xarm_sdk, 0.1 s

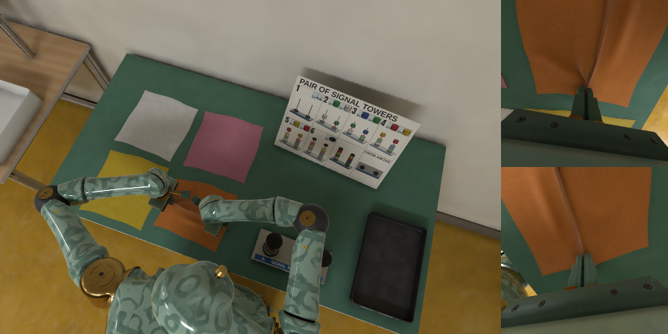R 370 65 845, 2 -1 -100, 100 -9 2, 2. L 387 267 845, 0 -1 -100, -100 8 0, 3. Base. Camera 193 -110 2005, 33 12 -94, 32 -95 0
right.set_servo_cartesian([369.6, 65.5, 845.2, 178.8, 0.3, 84.8])
right.set_gripper_position(17)
left.set_servo_cartesian([386.9, 266.9, 845.3, 179.8, -0.4, -94.9])
left.set_gripper_position(24)
base.move(0.0, 0.0, 0.0)

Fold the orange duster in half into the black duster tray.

right.set_servo_cartesian([370.0, 65.6, 866.7, 178.9, 0.4, 84.8])
left.set_servo_cartesian([387.4, 266.9, 865.8, 179.6, 0.0, -95.4])
left.set_gripper_position(0)
